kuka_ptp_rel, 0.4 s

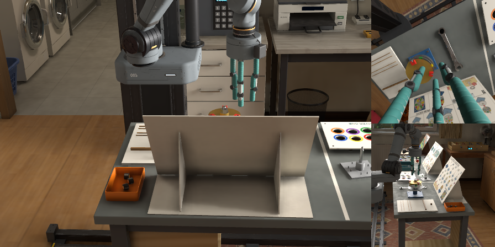R joints -8 -54 25 92 -20 73 23, 391 356 968, -1 0 -100, -32 95 0, 46. Torso joints 720. Base. Camera 1819 334 1593, -89 -10 -45, -9 100 -4

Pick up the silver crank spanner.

PTP_REL {A1 -3.36, A2 1.52, A3 5.30, A4 -7.23, A5 -0.89, A6 2.20, A7 -44.58}
